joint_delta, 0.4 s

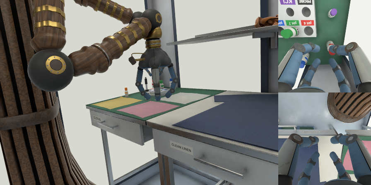R joints -57 -24 40 135 17 -115 -40, 379 -220 930, 0 0 -100, 41 91 0, 55, tips 0 -37 179, 37 0 179, 0 37 179, -37 0 179. L joints -10 62 87 71 -64 -82 -86, 699 568 935, -2 4 -100, -91 41 3, 46, tips 0 32 179, 32 0 179, 0 -33 179, -33 0 179. Torso joints 518. Base. Camera 71 -956 1083, 30 94 -17, 94 -32 -11

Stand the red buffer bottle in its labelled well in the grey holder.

R500500500500500500500499t500501499i500500501m500500501r500500501 L549494482446504519507501t500500500i500500500m500500500r500500500 B500500500
